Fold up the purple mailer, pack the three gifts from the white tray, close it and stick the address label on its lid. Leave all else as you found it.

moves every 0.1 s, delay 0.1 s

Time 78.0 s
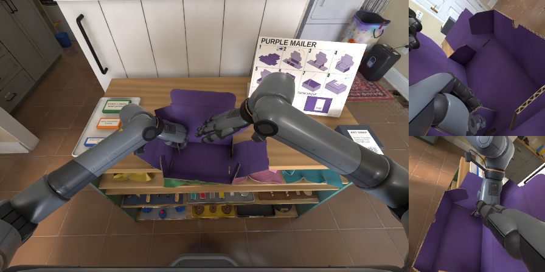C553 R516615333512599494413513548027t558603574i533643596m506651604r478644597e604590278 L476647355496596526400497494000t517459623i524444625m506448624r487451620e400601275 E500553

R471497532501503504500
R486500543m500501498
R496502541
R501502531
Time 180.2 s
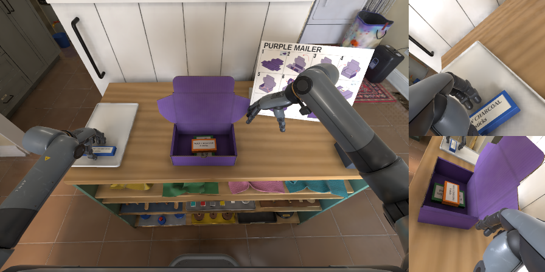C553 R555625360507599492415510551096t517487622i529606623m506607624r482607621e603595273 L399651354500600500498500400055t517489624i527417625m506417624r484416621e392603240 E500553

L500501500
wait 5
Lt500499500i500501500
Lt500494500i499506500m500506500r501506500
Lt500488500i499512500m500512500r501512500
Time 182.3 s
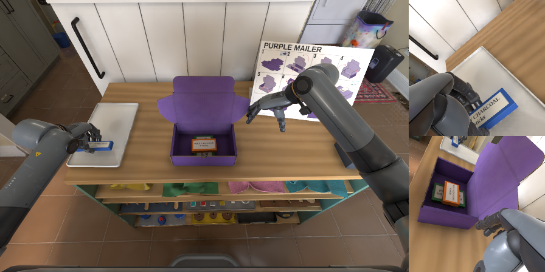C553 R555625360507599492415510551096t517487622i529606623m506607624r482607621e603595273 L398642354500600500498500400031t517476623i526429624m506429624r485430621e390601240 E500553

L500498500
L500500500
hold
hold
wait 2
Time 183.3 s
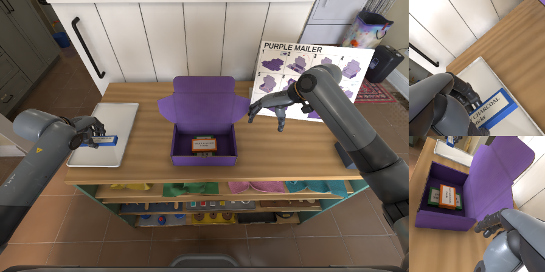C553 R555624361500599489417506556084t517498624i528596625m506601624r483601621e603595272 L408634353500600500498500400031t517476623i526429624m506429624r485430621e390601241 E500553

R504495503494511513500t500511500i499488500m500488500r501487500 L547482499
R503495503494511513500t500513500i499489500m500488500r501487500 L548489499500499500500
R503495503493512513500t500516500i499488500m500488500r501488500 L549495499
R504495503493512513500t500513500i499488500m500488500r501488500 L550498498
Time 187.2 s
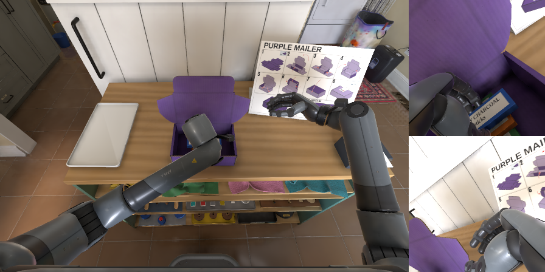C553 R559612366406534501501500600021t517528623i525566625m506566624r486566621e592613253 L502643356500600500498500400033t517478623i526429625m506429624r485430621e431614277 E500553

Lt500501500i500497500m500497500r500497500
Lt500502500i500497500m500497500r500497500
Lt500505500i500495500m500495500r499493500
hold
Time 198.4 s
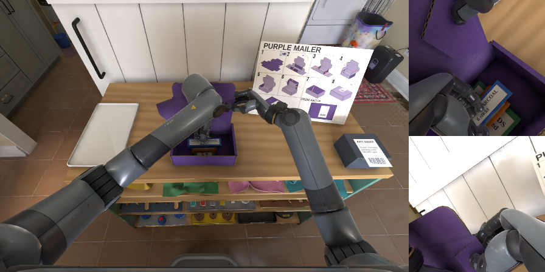C553 R522612372406534508503487599001t517541621i525558624m506558623r486558620e578619257 L501639355492586450486450415022t517473624i525434625m506434625r486433621e439603294 E500553

Rr500499500
Rt502511497i499487496m500492497
Ri499487495 Lm500495501
Rm500493497r500499500
Rt501506498i500493497m500496498
Rt500501499i500499499m500500499r500500499
Rt500499500i500501500m500501500r500501500
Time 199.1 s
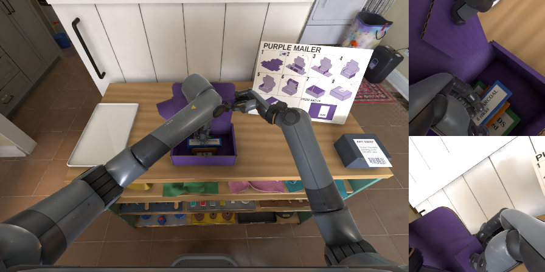C553 R523612372406534508503487599001t516540622i524558624m506557624r486557620e578619257 L501639355492586450486449415022t517473624i525434625m506434625r486434621e439603295 E500553

Rt500498500i500501500m500501500r500502500 Li502483502
Rt500498500i500501500m500502500r500503500
Rt500498499i500501499m500502499r500503500 Lm500496501
Rt500490501i501507500m500509500r499509500
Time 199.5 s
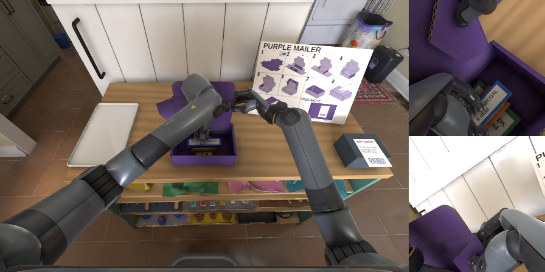C553 R523612372406534508503487599008t516537622i525562625m506561624r486560620e578619257 L501639355492586450486449415022t517473624i525434625m506434625r486434621e439603295 E500553

Rt501480501i501514499m500513499r499511501
Rt501478501i501515499m500515500r499511501 Lm500496502
Rt501481501i501510500m500508501r499508500
Rt501487500i500502501m500502501
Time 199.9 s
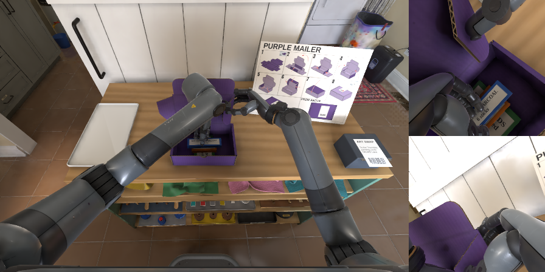C553 R522612372406534507503487599041t517518623i526576624m506575624r485572621e578619257 L501639355491586449486448416022t517473624i525435624m506434624r486434621e440603295 E500553

Ri500498501
Rt500498500r500501500
Rt500501501i500498500 Li502482503
Rt500504501
Rt500506501
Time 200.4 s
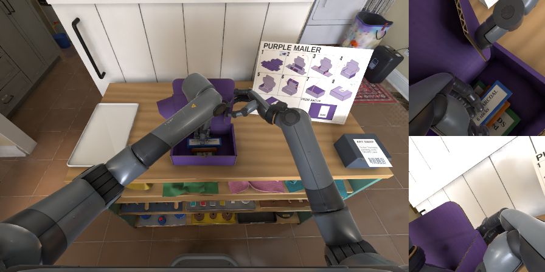C553 R522612372406534507503487599050t517509623i526575625m506575624r485575621e578619257 L501639355491586449485448416022t517473624i525435625m506434625r486434621e440603295 E500553

R504502500t500507500 Li502481502
R512504496499500500500t499506500
R523504494t499506500
R534503496 Li502481501
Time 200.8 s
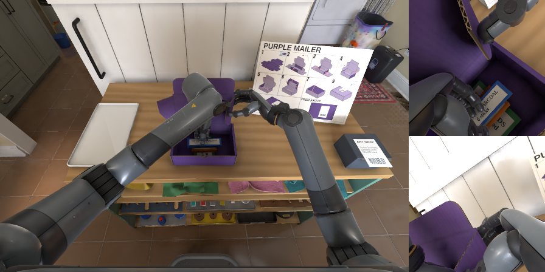C553 R525612370406534507503487599043t517515624i526575625m506575624r485575621e579619255 L501639355492586449485448416022t517473624i525435625m506434625r486434621e440603295 E500553

R539502495500499499500t500506499i500496499m500498499r500495500 L498507499
R538503488500500497500t500501500i500499500m500500501r500500501 L498501498i502481501
R532503481500501494500t500499500m500501500r500501500 L499497494502499501500m500497501
R526504476499501490500m500501500 L502494487509499500500m500499500
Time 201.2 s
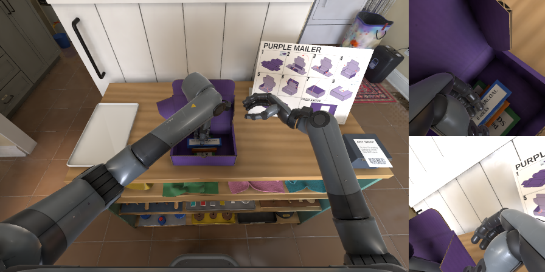C553 R540613366407536508503487599036t517521623i526573624m506574624r485573621e585617249 L501638354491585449486448416025t517473624i526431625m506431626r486434621e439603294 E500553

R518503479499501489500i500501500 L503495485511500500500i501489501m500503499
R508502489500500494500 L502498491i500497501
R501501498 Li499509500m500503499
L500500501i499515499
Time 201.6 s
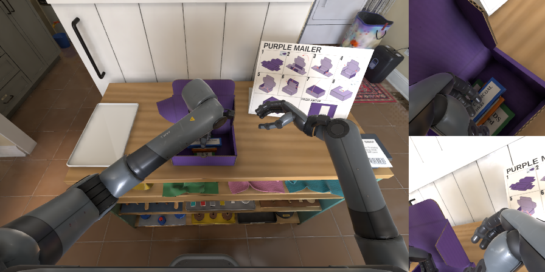C553 R549615358412547509503487599040t516519624i526575625m506575624r485575621e591615241 L502636350492591459486458410032t517473624i527417626m506432625r486434621e436606290 E500553

Li499514498
Li499509499
R500499498 Li500504499
R500499498 L500500499
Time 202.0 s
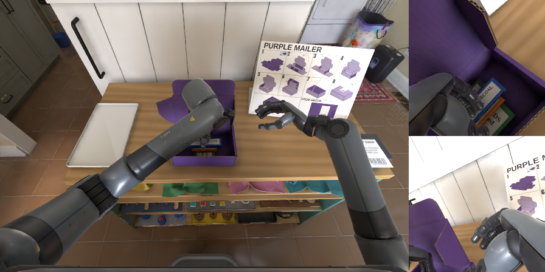C553 R548615357412547508503488599040t516519624i526575625m506575624r485575621e591615241 L501636350491591458486458410023t517473624i525432625m506434625r486434621e436606290 E500553

R500499497 L500500499
L500500499
hold
hold
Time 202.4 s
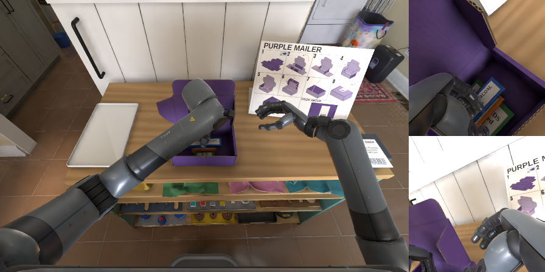C553 R548615356412547508503488599040t516519624i526575625m506575624r485575621e591615240 L502636349491591458486458410022t517473624i525434625m506434625r486434621e436606289 E500553

hold
R505502491500501493500t500502500i500499500r500499500 L500494494508500499500
R509505482500501487500t500505500i500495500m500496500r500495500 L498488488515501497500
R502505483503497485500t500505500 L492486486516502494500
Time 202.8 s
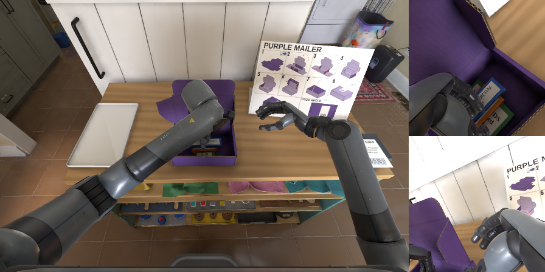C553 R549615355414551509503488599040t516519624i526575625m506575624r485575621e592615238 L502635348492592463486462409022t517473624i525434625m506434625r486434621e434607288 E500553

R492504490505493485500t500505500i500495500m500496500r500496500 L485488487514502492500
R486505495505491485500t500504500i500495500m500496500r500496500 L477492490512504491500
R485505496505491484500t500504500m500496500r500496500 L472494493510507490500
R484505494505492484500m500496500 L468494493509508490500
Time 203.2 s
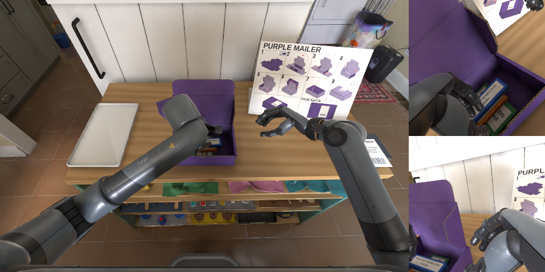C553 R548618350427569506492483598028t517525624i526569625m506570624r485570621e596612237 L496630344502599484479485403022t517473624i525434625m506434625r486434621e422612277 E500553

R483505492505493484500t501505499i500497499m500499500 L466494493508509490500
R482505491504493483500t500501500i500499500m500499500 L464495494508510490500
R480506492503494482500t500504499i500497500 L463495497507509489500
R476507491502495483500t501510497i500495499m500497499 L468495503503503487500
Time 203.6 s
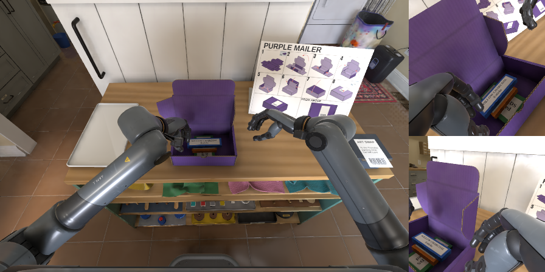C553 R541621347447584504476480595021t517529623i525565624m506567624r486567621e598610239 L482627342516599496465502406022t517473624i525434625m506434625r486434621e405611260 E500553

R473509489500496483500t500499500i500501500m500499500e494503513 L475494508499497485500
R469511487498498482500e489506519 L479493510498494484500
R464512487495500483500 L479493510498493484500e495498485
R461511492492503484500 L479494509498493484500
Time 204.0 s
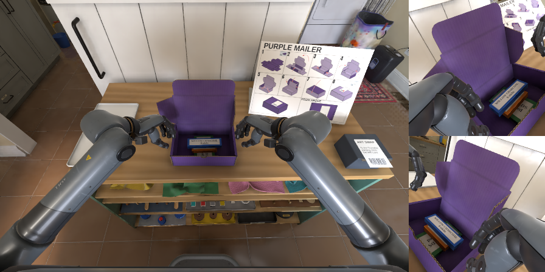C553 R530625342471596501466489593018t517531623i525564624m506566624r486567621e596611245 L470624345538593498467511406022t517473624i525434625m506434625r486434621e399609249 E500553

R460510500491507486500 L479494509497493484500
R461509507490509487500 L479494509497494484500
R464507510489509488500 L479494510498494484500
R465506511489510489500 L479494509498493484500
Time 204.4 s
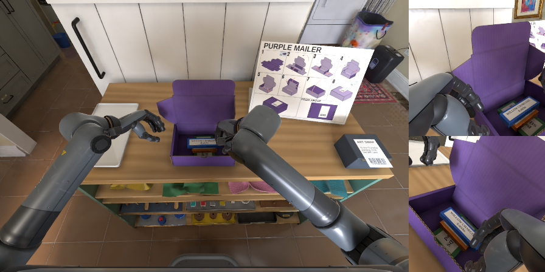C553 R514630341492599489474509596021t517528623i525566624m506566624r486567621e585614264 L462621349559581499480513403022t517473624i525434625m506434625r486434621e398608244 E500553

R468506512489510490500 L479493508498493484500
R480507514488506493500 L480493508498493484500
R493509516486502496500 L482494511498494484500
R500511517484500498500 L489495523496497487500
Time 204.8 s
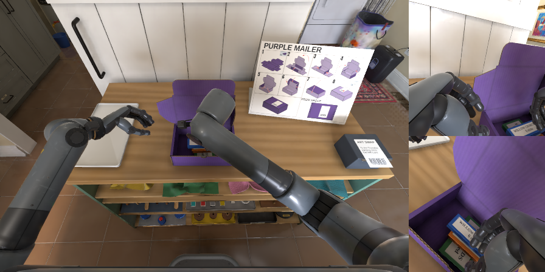C553 R502633346504596471489529595021t517528623i525566624m506566624r486567621e568611281 L454618353577564503493513401022t517473624i525434625m506434625r486434621e399610241 E500553

R501511517484499499500e487484523 L496496535495499490500
R500509515488500499500e493484521 L499497541494500490500
R500506511492500499500e496487515 L499497542494500490500
R500502505496500500500e498493507 L499496540494500491500
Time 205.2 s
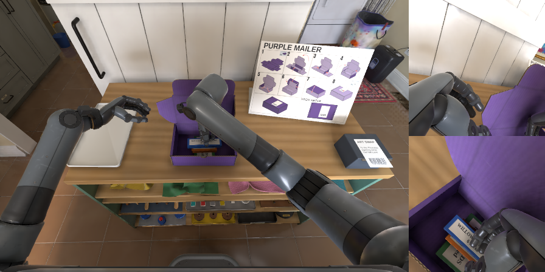C553 R501637352506587450491550586021t517528623i525566624m506566624r486567621e561604290 L451615367587549501498506400022t517473624i525434625m506434625r486434621e401610253 E500553

Re500498502 L499496538495500491500
L500496531496500493500
L500497522497499495500
L499499511498499498500
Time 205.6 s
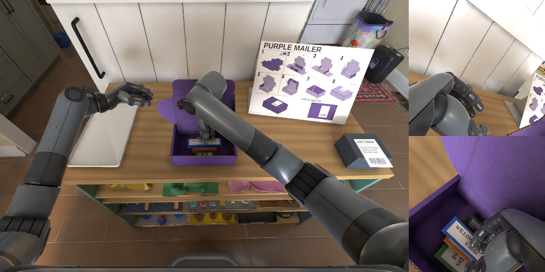C553 R501638354506585447491553584021t517528623i525566624m506566624r486567621e561602292 L451613383593536496497498400022t517473624i525434625m506434625r486434621e406607271 E500553

L499500503
hold
hold
hold
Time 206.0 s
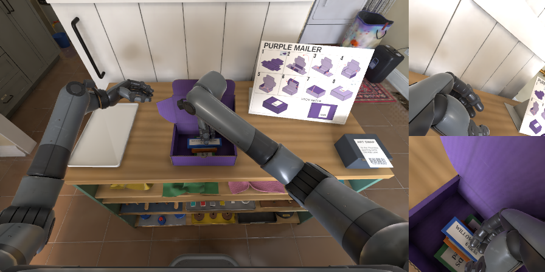C553 R501638354506585447491553584021t517528623i525566624m506566624r486567621e561602292 L451613386594534496497497400022t517473624i525434625m506434625r486434621e407606274 E500553

hold
L500501501
R501500501 L500501501
hold
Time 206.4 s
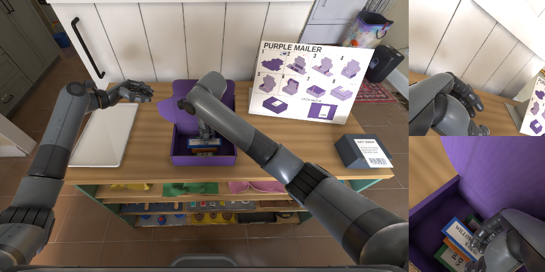C553 R501638354506585447491553584021t517528623i525566624m506566624r486567621e561602292 L451613386594535496497497400022t517473624i525434625m506434625r486434621e407606274 E500553

hold
hold
R500502500
R500504500
R500506499
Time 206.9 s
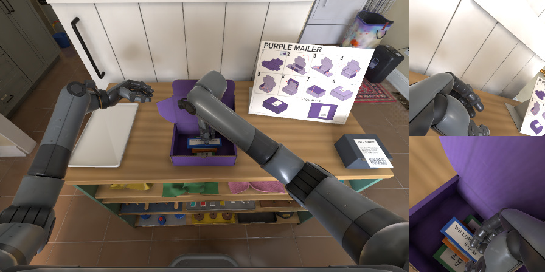C553 R502638354506585448491553584021t517528623i525566624m506566624r486567621e561602292 L451613386594535496497497400022t517473624i525434625m506434625r486434621e407606274 E500553

R500507499
R500508499m500501501
R500508499i500503501
R501508498m500504502
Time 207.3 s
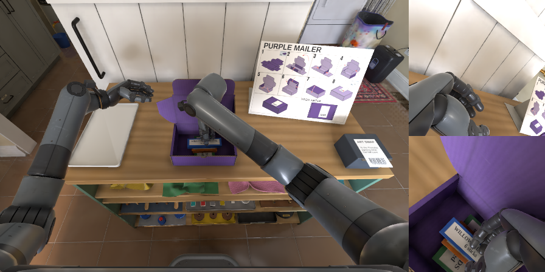C553 R501640355506585448491552585018t517528623i525563623m506563623r486567621e561602292 L451613386594535496497497400022t517473624i525434625m506434625r486434621e407606274 E500553

R501507498i500506502
Ri501507502m500506502
Ri501508502m500507503
Ri501509502m500508503
R501508498i501510503m500509504 L504500501
R501509498i501511503 L510500501501500500500
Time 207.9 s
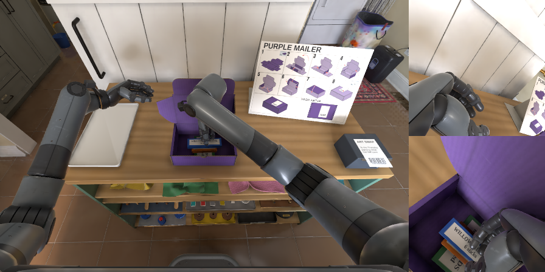C553 R501640355506586449491551585018t517528623i525562623m506562623r486567621e561603292 L451613387594535496497497400022t517473624i525434625m506434625r486434621e407606274 E500553

R501510498m500510504 L517500500503500500500
R501510498i501512503m500511504 L522500500504499500500
Ri501513503m500512504 L522500501503499500500
Ri501514503m500513504 L518500501502500499500
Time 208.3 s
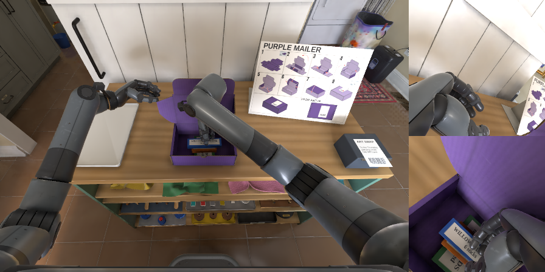C553 R501640355506586449491551585018t517528623i525562624m506562624r486567621e561603293 L459612386594535499498501400022t517473624i525434625m506434625r486434621e409608273 E500553

Ri501515503 L510500501
Ri501516503m500514504 L504501502501500500500
R501510498i501517503
Rm500515503
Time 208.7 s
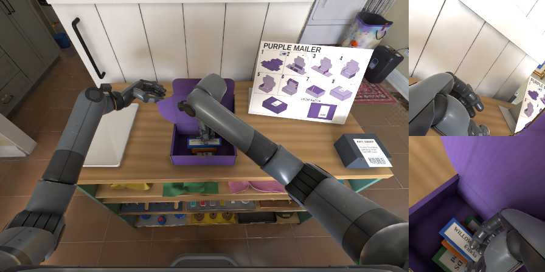C553 R501639355506586449491551585019t517528623i525562624m506563624r486567621e561603293 L463612386594534499498503400022t517473624i525434625m506434625r486434621e411609273 E500553

R501510499i502518502m500515503 L500501502
R501510499 L501501496500500500500t500506500i501495500m500495500r499494500
Ri502518502m500514504 L502502486502500500500t500511500i501489500m500489500r499489500
R501509499i502518502m500514504 L502502481504500500500
Ri502519502m500515504 L503502481505500500500t500508500
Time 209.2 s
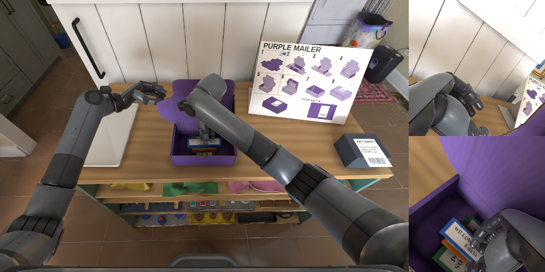C553 R501639355506586449490551585020t517528623i525564624m506565624r486567621e561603293 L463612383594534500498505400031t517477624i526429625m506429625r485429621e410611270 E500553

Rm500514504 L505502483504500500500t500507500
L508503485503500500500
L512504488t500510500
Ri502518503m500513505 L515504491t500509500
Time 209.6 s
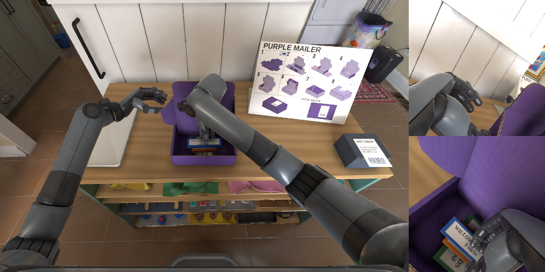C553 R501639355506586449490551585022t517528623i525566624m506567624r486567621e561603293 L465612374594535503499512401040t517480623i526423625m506423625r485423621e410614261 E500553

R501509501 L518503494t500508500
L520502498
Rm500512504 L519502502
L518502505t501501501
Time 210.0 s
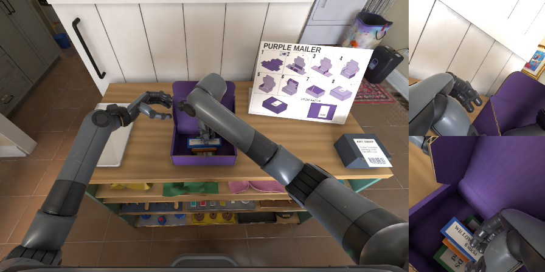C553 R501639355506586449490551585023t517528623i525566625m506567625r486567621e561603293 L472613371594534503499512401048t516487623i526423625m506423625r485423621e412616258 E500553

L515502508
R501510500m500511503 L513501509t501495500i500503500m500502499
R501509500 L510501507500500500500t501487499i500506499m500503499
Lt501482498i499508499m500505499r500503500
